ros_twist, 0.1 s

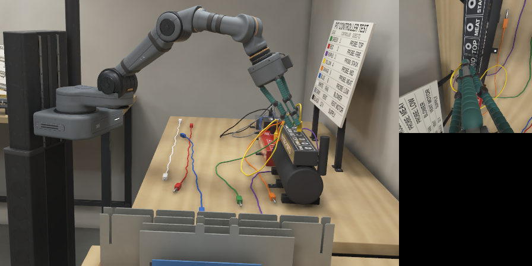R 814 -36 1051, 52 5 -85, -37 -89 -28, 16. Base. Camera 1033 -1457 1347, -33 92 -23, 94 34 3

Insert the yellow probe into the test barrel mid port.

twist: {linear: {x: -0.001, y: 0.000, z: -0.014}, angular: {x: 0.00, y: 0.00, z: 0.00}}
gripper: {position: 0.000}
cmd_vel: {linear: {x: 0.000, y: 0.000}, angular: {z: 0.00}}
